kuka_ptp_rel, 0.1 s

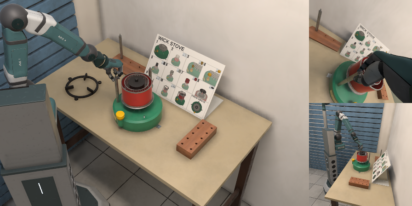R joints 70 2 139 0 0, 221 -391 233, 1 -3 -100, 35 -94 3, 4, tips 15 34 125, 16 60 125, 6 45 64. Torso joints 667. Base. Camera -1178 -327 1427, 70 -13 -70, -18 -98 0

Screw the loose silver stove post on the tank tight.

GRIP(9.3)
SET_thumb({thumb_x -4.0, thumb_y 1.2, thumb_z -0.1})
SET_index({index_x 3.1, index_y -0.6, index_z 0.0})
